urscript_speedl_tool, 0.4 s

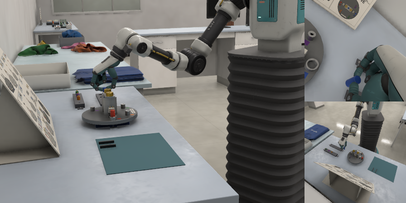R -192 338 1481, 0 100 0, -98 1 -20, 3, tips 18 33 106, 18 59 108, 7 45 63, -10 43 56, -22 42 51. Base. Camera 407, -1 25 97, 100 2 0

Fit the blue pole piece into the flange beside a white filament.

speedl(in_tool([0.154, 0.005, 0.017, 0.01, -0.01, -0.42]), a=5)
rq_move(255)
set_thumb([0.000, 0.000, 0.000])
set_index([0.000, 0.000, 0.000])
set_middle([0.000, 0.000, 0.000])
set_ring([0.000, 0.000, 0.000])
set_little([0.000, 0.000, 0.000])
set_base([0.000, 0.000, 0.000])
